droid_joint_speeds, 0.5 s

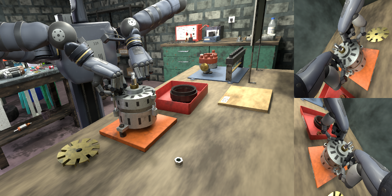R joints 109 50 -104 113 96 -49 8, 500 -109 142, 0 0 -100, 57 82 0, 0, tips 18 36 105, 18 56 108, 6 44 67, -10 40 60, -21 40 54. L joints 118 28 -110 123 70 -62 82, 463 18 142, 0 1 -100, -94 35 0, 0, tips 17 -36 106, 18 -57 108, 7 -43 68, -10 -40 60, -21 -39 54. Torso joints 607. Camera 1002 -344 345, -75 55 -37, 62 78 -9

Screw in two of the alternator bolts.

[0.24, -0.26, -0.20, 0.30, -0.87, -0.55, 2.19, 1.00, 0.000, 0.000, 0.000, 0.000, 0.000, 0.000, 0.000, 0.002, -0.007, 0.000, 0.003, -0.005, -0.001, 0.003, -0.005, -0.21, 0.25, 0.10, -0.29, 0.90, 0.58, -2.25, 1.00, 0.000, 0.000, 0.000, 0.000, 0.000, 0.000, 0.000, 0.000, -0.005, 0.000, -0.002, -0.002, -0.001, -0.003, -0.004, 0.000]
